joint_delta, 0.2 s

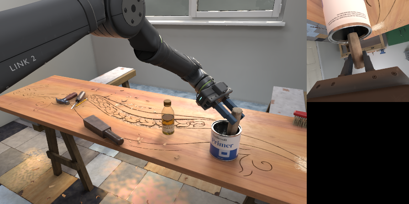R joints -43 86 33 -56 89 -57, 657 334 746, 37 -79 -49, 90 43 0, 30. Camera 301 -164 1098, 18 87 -45, 97 -23 -6

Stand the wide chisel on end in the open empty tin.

R502513494499494504490
